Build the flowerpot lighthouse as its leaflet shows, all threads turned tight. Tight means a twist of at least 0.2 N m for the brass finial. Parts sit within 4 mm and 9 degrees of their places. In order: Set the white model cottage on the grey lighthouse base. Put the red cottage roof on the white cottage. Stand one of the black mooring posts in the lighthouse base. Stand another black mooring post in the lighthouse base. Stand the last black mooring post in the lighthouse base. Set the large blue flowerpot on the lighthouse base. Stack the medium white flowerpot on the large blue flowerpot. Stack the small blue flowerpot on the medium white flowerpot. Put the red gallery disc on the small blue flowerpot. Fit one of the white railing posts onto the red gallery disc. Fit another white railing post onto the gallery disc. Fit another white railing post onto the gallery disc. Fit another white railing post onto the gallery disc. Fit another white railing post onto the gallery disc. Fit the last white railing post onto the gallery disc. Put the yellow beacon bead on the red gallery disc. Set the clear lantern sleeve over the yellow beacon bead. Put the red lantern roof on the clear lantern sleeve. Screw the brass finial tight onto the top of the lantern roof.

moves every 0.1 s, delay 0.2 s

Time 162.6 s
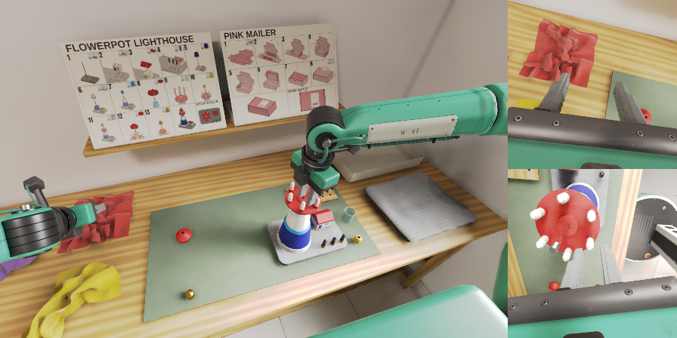C544 R537613343499600500549501413023e626539326 L388626343475567570594500534061e345553240 E485544

R550518474500508500500
R555527487500508500500
R556534500500507499500
R553536511500506499500
R549538518500505500500
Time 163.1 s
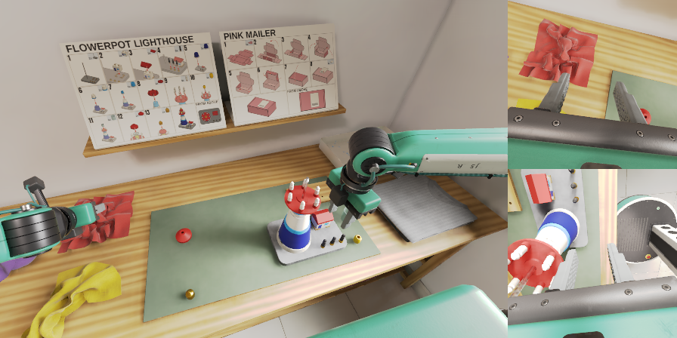C543 R562623333499600501537501407041e648550302 L388626343475567570594500534061e344553240 E485544

R546540522500504500500
R543543524500504499500
R540545526500503499500
R535548526501502500500
R529551524501502500500
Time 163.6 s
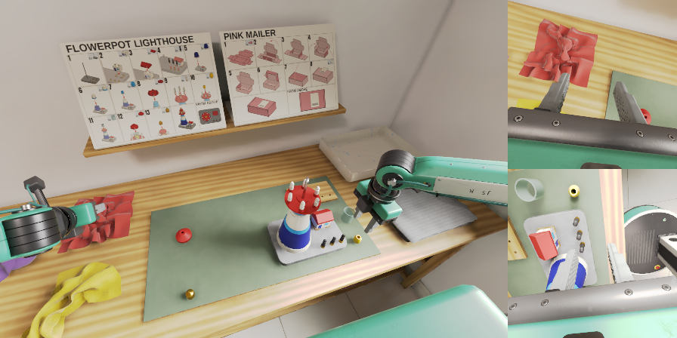C543 R584642344499600500530500405041e655557291 L388626343475567570594500534061e345553240 E485544

R522554520501502500500
R515554515e486513525
R508546508501501500500e488515521
R502535502e490514516
R499520500e493509511
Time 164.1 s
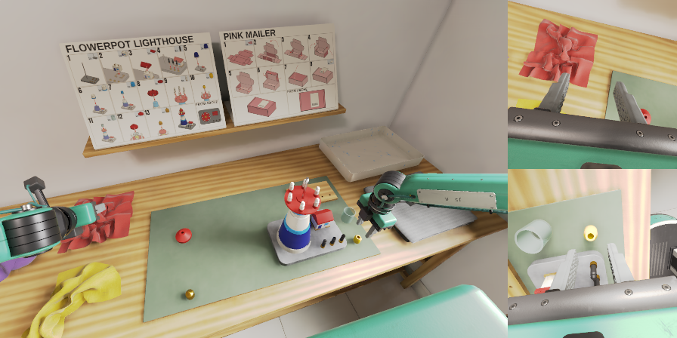C544 R597670354499600500527500404041e651561298 L388626343475567570594500534061e345554240 E485544

R498508499
R499501500
R499499500
hold
hold
hold
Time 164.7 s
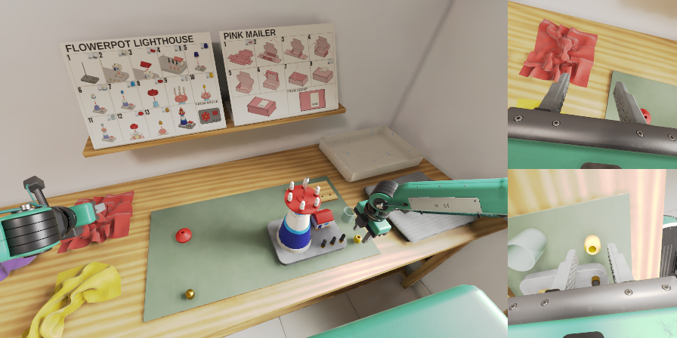C544 R597678355499600501526501404041e648564303 L388626343475567570594500534061e345553240 E485544

hold
R499499499
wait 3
R500506499
R500514499500500499500
R500517499
R500515499
R500509499
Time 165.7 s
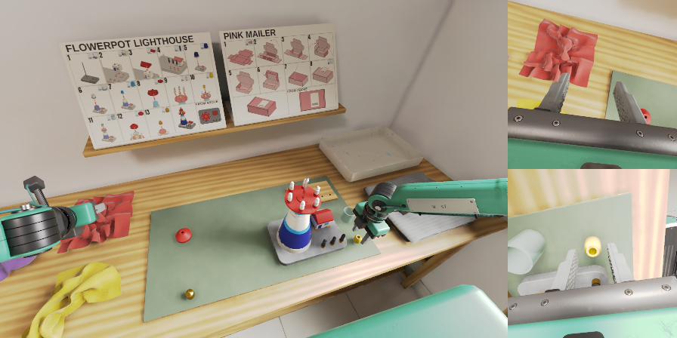C543 R596681355499600501526501404041e647565305 L388626343475567570594500534061e345553240 E485544

R500504498
R500500499
hold
R500499500500500500460
hold
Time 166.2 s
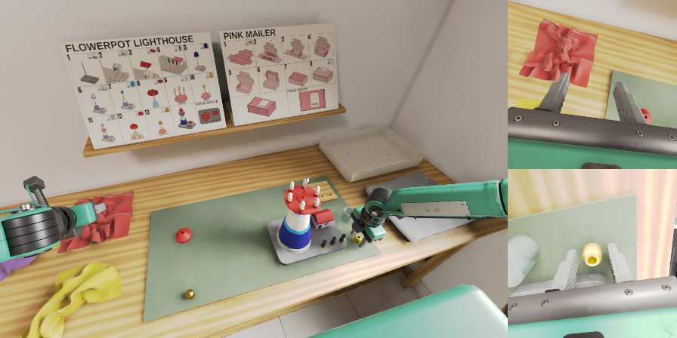C543 R596686355500600501527501404041e645567307 L388626343475567570594500534061e345553240 E485544

R500499499
hold
hold
hold
R500487499
R499475499
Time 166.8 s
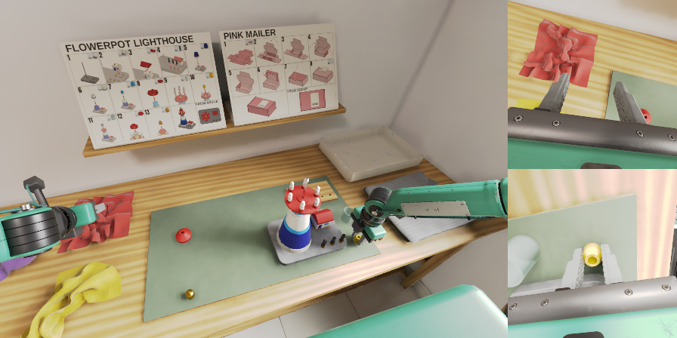C544 R596686355500600500527501404024e645567307 L388626343475567570594500534061e345553240 E485544

R495463499
R490455498
R482448498e507487490
R477445497e504487494
R472444498e502489498
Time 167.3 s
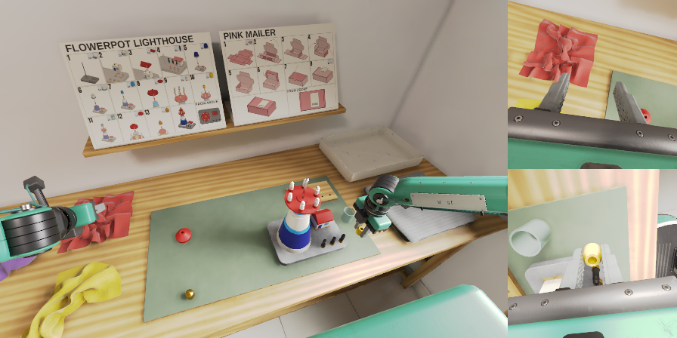C543 R594669355500600501527501404024e649563301 L388626343474567570594500534061e345553240 E485544

R471445498e499491503
R469447499e496491508
R467447499e493491512
R466448499e489488517
R465448500
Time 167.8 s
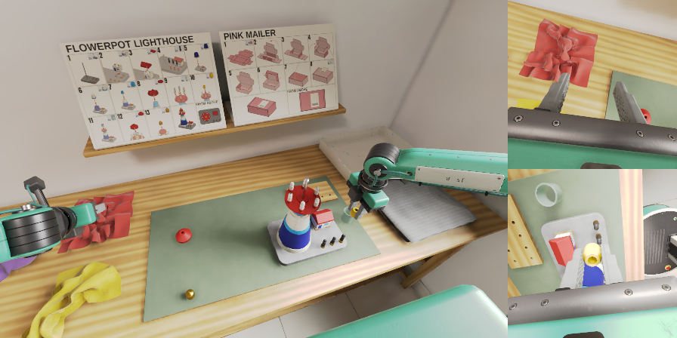C543 R579641354500600501527501404024e650558299 L388626343474567570594500534061e345554240 E485544

R464449501
R463451500
R461452500
R460454501
R460459502
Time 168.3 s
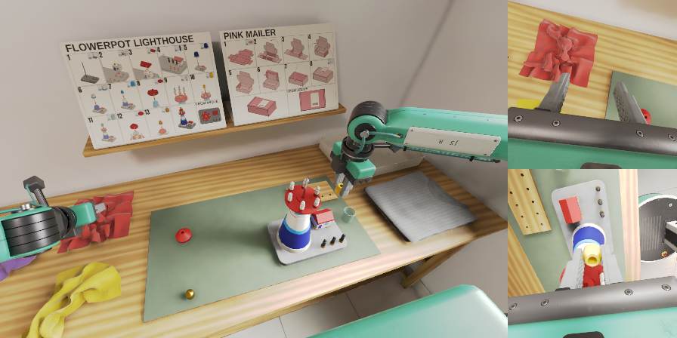C544 R560614354500600501527501404024e644551309 L388626343474567570594500534061e345553240 E485544

R462465502e472479527
R469476501
R476488501
R486503500
R493511500
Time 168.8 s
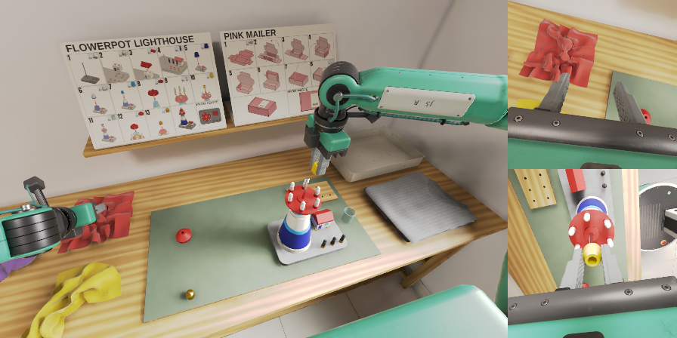C544 R542597355500600500527500404024e631541323 L388626343475567570594500534061e345553240 E485544

R498511499
R500506499
hold
hold
hold
